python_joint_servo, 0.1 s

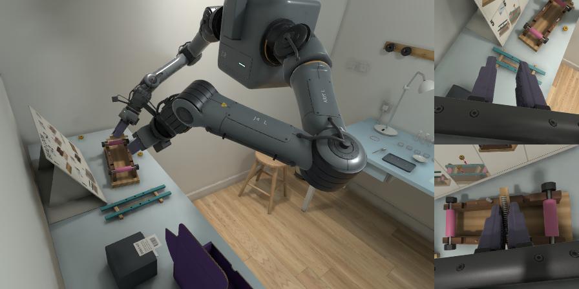R joints -7 56 -26 108 -19 -26 -106, 459 -308 136, 62 24 -74, 13 -97 -21, 11. L joints 35 62 -41 127 -57 -11 -106, 446 149 349, 35 -61 -71, -86 -50 0, 30. Torso joints 721. Base. Camera 560 805 765, -42 -75 -52, -90 43 10
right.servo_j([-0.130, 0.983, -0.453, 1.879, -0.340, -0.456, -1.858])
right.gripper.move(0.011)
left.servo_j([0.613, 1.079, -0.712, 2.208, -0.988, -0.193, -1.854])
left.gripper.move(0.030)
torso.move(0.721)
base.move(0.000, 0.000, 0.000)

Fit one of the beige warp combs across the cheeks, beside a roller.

right.servo_j([-0.090, 0.861, -0.515, 1.889, -0.292, -0.570, -1.874])
right.gripper.move(0.000)
left.servo_j([0.613, 1.080, -0.712, 2.208, -0.988, -0.192, -1.855])
